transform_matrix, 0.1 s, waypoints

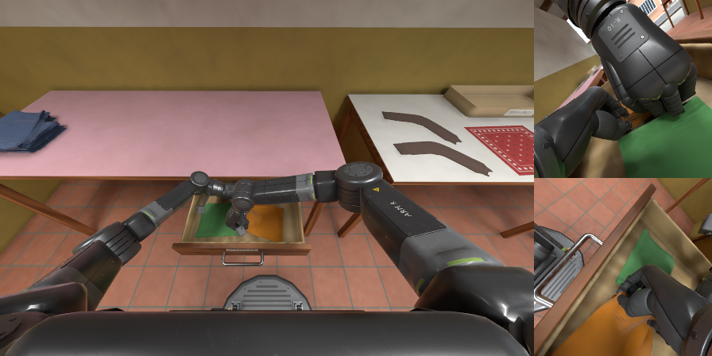R 344 84 741, 0 -40 -92, 0 92 -40, 0, tips 16 48 121, 21 60 127, 3 55 126, -12 49 122, -28 51 109. L 446 82 740, 1 -40 -92, 0 92 -40, 0, tips 17 -37 125, 22 -54 127, 2 -48 126, -12 -47 122, -27 -49 109. Base. Head 0 52. Camera 76 2 1413, 61 0 -80, 0 -100 0
right matrix: -1.000 0.000 0.003 0.344 -0.001 0.916 -0.401 0.084 -0.002 -0.401 -0.916 0.741; gripper: 0.000; thumb: 0.016 0.048 0.121; index: 0.021 0.060 0.127; middle: 0.003 0.055 0.126; ring: -0.012 0.049 0.122; little: -0.028 0.051 0.109
left matrix: -1.000 0.003 0.008 0.446 -0.001 0.917 -0.400 0.082 -0.009 -0.400 -0.917 0.740; gripper: 0.000; thumb: 0.017 -0.037 0.125; index: 0.022 -0.054 0.127; middle: 0.002 -0.048 0.126; ring: -0.012 -0.047 0.122; little: -0.027 -0.049 0.109
base: 0.000 0.000 0.000
head: 0.000 0.901

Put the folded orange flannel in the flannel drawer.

right matrix: -1.000 0.000 0.004 0.344 -0.001 0.917 -0.399 0.088 -0.004 -0.399 -0.917 0.737; thumb: 0.019 0.073 0.106; index: 0.020 0.035 0.116; middle: 0.005 0.043 0.120; ring: -0.012 0.050 0.122; little: -0.028 0.050 0.109
left matrix: -1.000 0.000 0.001 0.446 -0.001 0.920 -0.392 0.088 -0.001 -0.392 -0.920 0.736; thumb: 0.021 -0.075 0.104; index: 0.019 -0.030 0.115; middle: 0.005 -0.036 0.119
head: 0.002 0.900
